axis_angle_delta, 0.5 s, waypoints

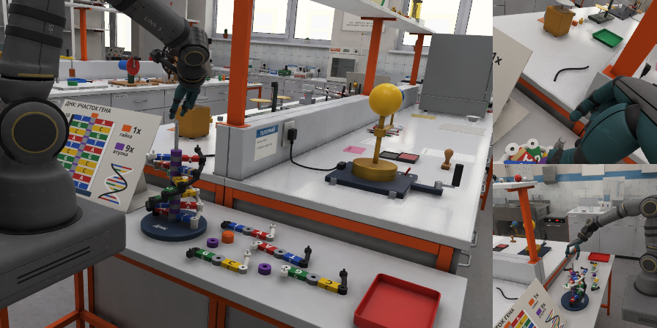R 469 35 310, -8 41 -91, 98 19 0, 23, tips 13 14 104, 12 65 105, 5 36 62. Base. Camera -341 -646 487, 83 49 -27, 52 -85 7

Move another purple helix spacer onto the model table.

position: 0.0 0.0 -8.6; rotation: 0.62 0.09 -0.78 0.5; gripper: 2.4; thumb: 0.0 0.0 0.0; index: 0.1 0.0 0.0; middle: 0.0 0.0 -0.1
base: 0.0 0.0 0.0
